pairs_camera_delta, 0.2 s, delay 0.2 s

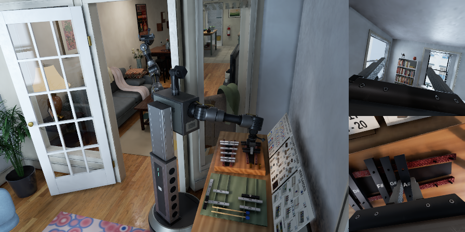R 647 300 2077, 6 91 41, -24 41 -88, 21. L -251 -706 2165, -4 9 -100, -100 8 5, 110. Base. Camera 1241, -6 -91 -40

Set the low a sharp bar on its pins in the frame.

R: position x=+1 y=+10 z=+5 grip=-9 | L: position x=+0 y=+0 z=+0 | base forward=+0 left=+0 turn_left=+0.0
